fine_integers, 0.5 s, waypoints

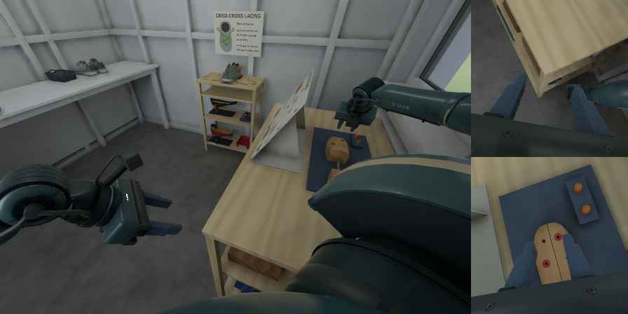R 309 -777 877, 23 -52 -82, -91 -41 -1, 36. L 357 -83 889, -6 -64 -77, -99 14 -3, 60. Base. Head -39 39. Camera 96 -54 1230, 60 -49 -63, -63 -78 0
30926,-77706,87750,22875,-14882,7154,3554,35685,-8348,88883,16717,-19444,6393,5993,0,0,0,-6789,6820

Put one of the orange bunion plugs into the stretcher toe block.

28308,-78160,87850,22465,-15338,7033,3554,35643,-8399,88808,16681,-19457,6378,5993,-727,-786,411,-6782,6816
